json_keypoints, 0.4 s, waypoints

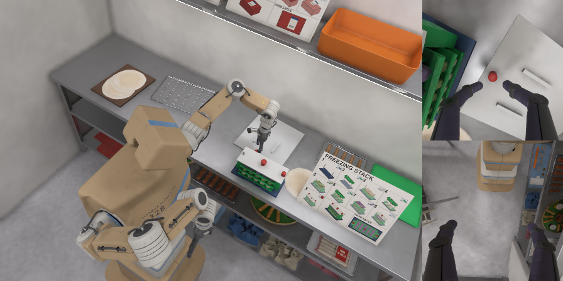R 283 -34 242, 0 0 -100, 0 100 0, 126, tips 0 -74 146, 0 74 147. L 242 641 67, 0 -1 -100, -49 87 0, 36, tips 0 27 146, 0 -26 146. Base. Camera 466 -457 1414, -27 57 -78, 85 52 9
{"right": {"points": [283.6, -33.9, 361.8, 283.3, -107.2, 242.0, 283.4, 38.9, 241.7], "thumb": [0.0, -74.4, 146.1], "index": [0.0, 73.7, 146.7]}, "left": {"points": [242.0, 641.8, 187.0, 228.3, 665.3, 66.9, 255.6, 616.9, 67.1], "thumb": [0.0, 26.5, 145.8], "index": [0.0, -25.6, 146.1]}, "base": [0.0, 0.0, 0.000]}

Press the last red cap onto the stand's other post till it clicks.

{"right": {"points": [283.4, -33.7, 361.8, 283.2, -107.1, 242.0, 283.3, 39.0, 241.6]}, "left": {"points": [241.0, 642.6, 147.0, 227.2, 667.1, 27.0, 254.8, 618.1, 27.0], "index": [0.0, -26.2, 146.2]}}
